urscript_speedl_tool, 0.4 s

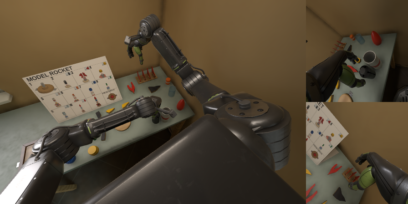R -95 400 560, 0 100 1, -70 -1 72, 72, tips 15 4 124, 24 90 125, 6 91 125, -10 40 66, -21 39 60. L 16 553 306, -1 100 -1, -29 -1 -96, 63, tips 15 -7 125, 24 -85 126, 6 -84 125, -10 -40 67, -21 -39 60. Base. Camera 674, 0 83 55, 100 0 0

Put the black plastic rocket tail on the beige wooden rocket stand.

speedl(in_tool([0.000, 0.000, 0.000, 0.00, 0.00, 0.00]), a=5) # right
rq_move(64) # right
set_thumb([0.000, 0.000, 0.000]) # right
set_index([0.000, 0.000, 0.000]) # right
set_middle([0.000, 0.000, 0.000]) # right
set_ring([0.000, 0.000, 0.000]) # right
set_little([0.000, 0.000, 0.000]) # right
speedl(in_tool([0.003, -0.001, 0.117, 0.00, 0.00, 0.00]), a=5) # left
rq_move(120) # left
set_thumb([0.000, -0.009, 0.000]) # left
set_index([0.000, 0.016, 0.000]) # left
set_middle([0.001, 0.016, 0.000]) # left
set_ring([0.000, 0.000, 0.000]) # left
set_little([0.000, 0.000, 0.000]) # left
set_base([0.000, 0.000, 0.000])
